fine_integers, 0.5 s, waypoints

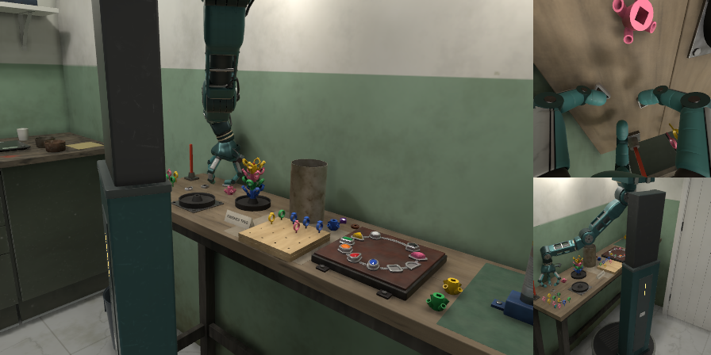R 220 476 865, -26 9 -96, -92 29 27, 51, tips 0 -33 138, 29 17 139, -29 17 138. Base. Camera -208 -783 1254, 43 86 -27, 90 -44 3
22027,47588,86511,17552,-23862,-3390,5063,0,-3308,13751,2922,1687,13882,-2947,1701,13848,0,0,0

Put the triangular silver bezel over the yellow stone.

19448,46561,86245,17535,-23825,-3402,5148,0,-3396,13924,2969,1663,13893,-2936,1745,13905,-4,-1,-2
